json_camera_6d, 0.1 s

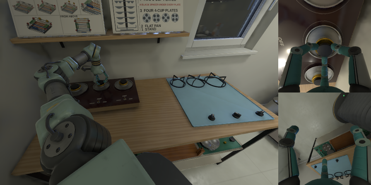R 453 277 67, 0 76 64, -64 -50 59, 142, tips 0 -82 147, 71 41 147, -71 41 147. L -296 -85 780, -9 71 70, -69 -55 47, 38, tips 0 28 145, 23 -13 145, -23 -13 145. Base. Head 50 40. Camera 559, 0 -76 -65
{"right": {"position": [0.453, 0.277, 0.067], "rotation": [-0.772, 0.409, -0.487, -0.636, -0.497, 0.590], "gripper": 0.142, "thumb": [0.000, -0.082, 0.147], "index": [0.071, 0.041, 0.147], "middle": [-0.071, 0.041, 0.147]}, "left": {"position": [-0.296, -0.085, 0.780], "rotation": [-0.717, 0.445, -0.537, -0.692, -0.548, 0.470], "gripper": 0.038, "thumb": [0.000, 0.028, 0.145], "index": [0.023, -0.013, 0.145], "middle": [-0.023, -0.013, 0.145]}, "base": [0.000, 0.000, 0.000], "head": [0.881, 0.700]}

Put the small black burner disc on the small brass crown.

{"right": {"position": [0.452, 0.277, 0.067], "rotation": [-0.772, 0.410, -0.486, -0.636, -0.497, 0.590], "gripper": 0.142, "thumb": [0.000, -0.082, 0.147], "index": [0.071, 0.041, 0.147], "middle": [-0.071, 0.041, 0.147]}, "left": {"position": [-0.294, -0.082, 0.779], "rotation": [-0.716, 0.446, -0.537, -0.693, -0.548, 0.469], "gripper": 0.023, "thumb": [0.000, 0.018, 0.142], "index": [0.011, -0.006, 0.140], "middle": [-0.010, -0.006, 0.139]}, "base": [0.000, 0.000, 0.000], "head": [0.881, 0.700]}
